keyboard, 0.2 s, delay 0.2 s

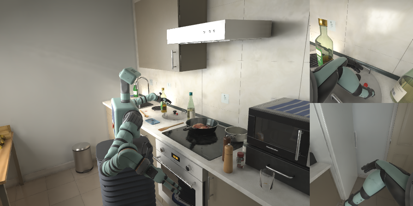R 38 510 704, 64 70 33, 45 1 -89, 81, tips 13 -10 103, 18 88 104, 3 90 105. L 124 573 2113, 78 56 -28, -31 -4 -95, 57, tips 13 -5 105, 18 -74 106, 3 -75 105. Base. Camera 741, -1 26 97, 100 5 0

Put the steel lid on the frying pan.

L> d3 f20 w31 i2 q3 j3
